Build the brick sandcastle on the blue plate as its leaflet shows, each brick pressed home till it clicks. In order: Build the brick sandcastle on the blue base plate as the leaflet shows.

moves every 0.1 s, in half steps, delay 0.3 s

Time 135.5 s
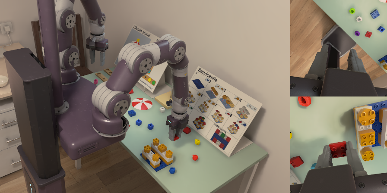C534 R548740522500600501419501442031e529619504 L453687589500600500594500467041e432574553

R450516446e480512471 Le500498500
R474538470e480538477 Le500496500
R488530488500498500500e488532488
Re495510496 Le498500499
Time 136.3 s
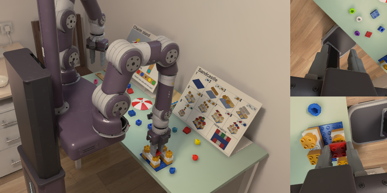C534 R529743500500600500420500440031e522617494 L453687589500600500594500467041e432574553

R499518497e526518514 Le500500500
R501518498e519518511
R501512498500500500500e510512502
R498504499e504506500
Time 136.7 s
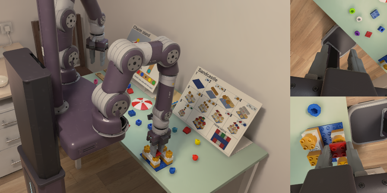C534 R529744500500600500420500440031e523618495 L453687589500600500594500467041e432573554

Re501502498
hold
hold
R499496497
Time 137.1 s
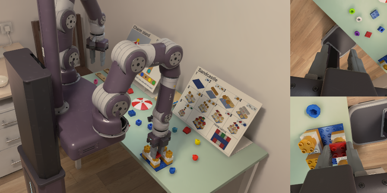C534 R529747500500600500420500440031e526620497 L453687589500600500594500467041e432574553

R497490497
hold
R498500499
R498506499
R498508499
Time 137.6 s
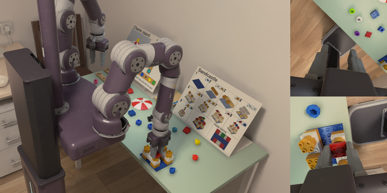C534 R529746499500600500420500440031e526620496 L453687589500600500594500467041e432574553

hold
hold
hold
R499506497
